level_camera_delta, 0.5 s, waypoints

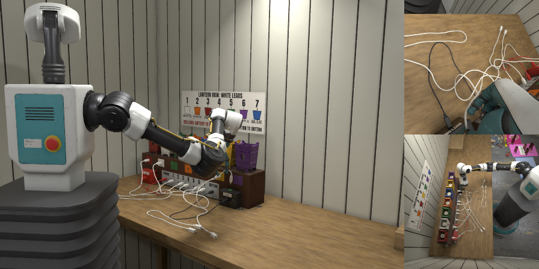R 84 367 1454, 31 95 2, -93 29 22, 11, tips 14 29 125, 15 66 125, 6 44 74, -10 40 66, -21 39 60. Base. Camera 530, 0 14 99, 100 0 0

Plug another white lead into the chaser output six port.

R566541403482496505501t501499500i500500500m500500500r500500499l500500500
